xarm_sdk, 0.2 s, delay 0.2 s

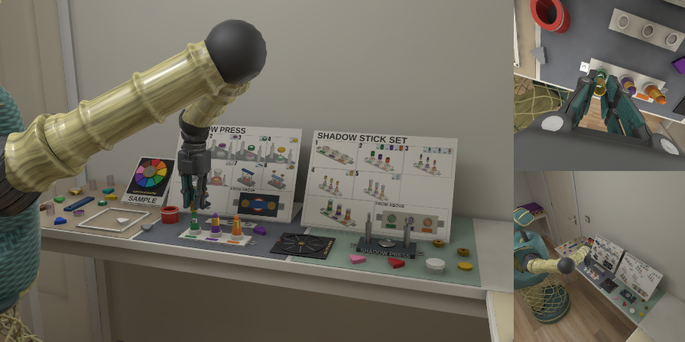R 585 -154 107, -2 6 -100, 44 -89 -7, 17. Base. Camera -273 -1293 584, 67 69 -27, 71 -70 -1
arm.set_servo_cartesian([585.4, -154.3, 107.0, -176.2, -0.3, 26.5])
arm.set_gripper_position(132)
base.move(0.0, 0.0, 0.0)

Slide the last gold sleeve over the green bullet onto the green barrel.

arm.set_servo_cartesian([585.5, -153.4, 96.5, -176.3, -0.3, 26.5])
arm.set_gripper_position(96)
base.move(-0.1, 0.0, 0.0)
